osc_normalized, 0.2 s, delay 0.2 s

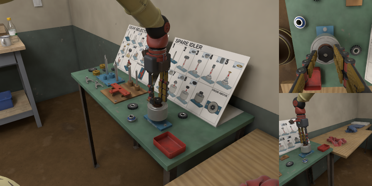R 734 -35 120, 0 -1 -100, 93 -38 0, 40. Camera 67 -419 548, 72 51 -47, 56 -83 -3

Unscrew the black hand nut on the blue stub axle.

[0.000, 0.000, 0.000, 0.000, 0.000, 0.000, 0.58]
